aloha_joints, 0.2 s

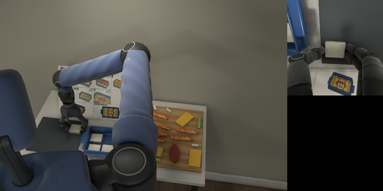R joints 88 20 -118 84 -61 1 90, 817 -80 39, 0 0 -100, 44 90 0, 61, tips 0 -43 176, 15 41 178, -15 41 178. Torso joints 880. Camera -334 -163 1332, 69 -19 -70, -28 -96 -2
[1.544, 0.351, -2.059, 1.461, -1.069, 0.022, 1.575, 0.40, 0.000, -0.043, 0.176, 0.015, 0.041, 0.178, -0.015, 0.041, 0.178, 0.880]

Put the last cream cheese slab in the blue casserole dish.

[1.548, 0.353, -2.056, 1.466, -1.073, 0.023, 1.577, 0.30, 0.000, -0.041, 0.176, 0.015, 0.039, 0.178, -0.015, 0.040, 0.178, 0.880]
